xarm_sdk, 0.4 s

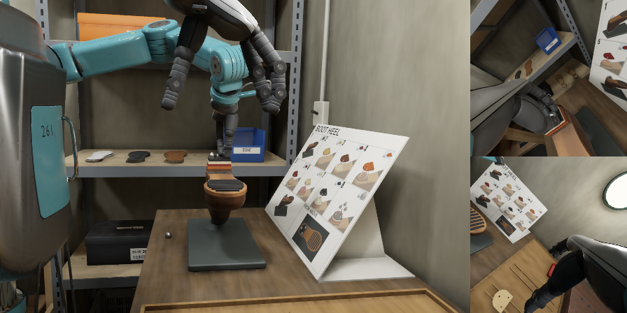R 387 -310 318, 0 0 -100, 100 0 0, 96, tips 15 -12 123, 21 106 124, 4 106 125. L 484 100 202, 1 1 -100, -1 -100 -1, 8, tips 16 -33 124, 24 -56 125, 6 -55 125. Base. Camera 308 -702 314, 24 96 -15, 97 -24 2
right.set_servo_cartesian([387.2, -310.1, 318.0, 180.0, 0.0, 90.0])
right.set_gripper_position(850)
right.move_thumb(15.0, -12.0, 123.1)
right.move_index(21.2, 105.6, 124.3)
right.move_middle(4.0, 106.3, 125.3)
left.set_servo_cartesian([483.6, 100.3, 201.9, -179.7, -0.3, -0.7])
left.set_gripper_position(68)
left.move_thumb(15.9, -32.9, 124.2)
left.move_index(24.2, -56.0, 125.2)
left.move_middle(6.4, -55.1, 124.9)
base.move(0.0, 0.0, 0.0)

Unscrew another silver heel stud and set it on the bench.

right.set_servo_cartesian([387.6, -309.9, 317.9, 180.0, 0.0, 90.0])
left.set_servo_cartesian([484.3, 100.0, 210.0, -179.8, -0.1, -0.8])
left.set_gripper_position(0)
left.move_thumb(16.9, -40.4, 122.3)
left.move_index(23.2, -52.5, 124.2)
left.move_middle(6.4, -53.6, 124.0)
